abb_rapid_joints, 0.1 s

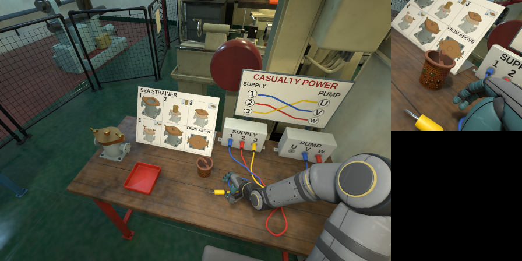R joints 27 34 34 138 -25 -28 14, 415 147 60, 0 38 -92, 96 25 11, 56, tips 12 5 104, 18 73 105, 4 74 105. Torso joints 578. Base. Camera 19 179 754, 70 17 -70, 24 -97 0
MoveAbsJ [26.8,34.1,34.0,138.4,-25.0,-27.7,14.2], vmax, fine, tool0;
g_MoveTo 56.4;
Set_thumb [12.4,4.6,104.5];
Set_index [17.9,73.3,105.3];
Set_middle [3.9,73.9,104.9];
Set_torso [577.8];
Set_base [0.0,0.0,0.0];

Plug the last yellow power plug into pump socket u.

MoveAbsJ [23.8,36.1,32.0,137.6,-22.1,-29.4,12.1], vmax, fine, tool0;
g_MoveTo 50.5;
Set_thumb [12.4,10.6,104.5];
Set_index [17.9,68.3,105.3];
Set_middle [3.9,68.9,104.9];
Set_base [-0.1,0.0,0.0];
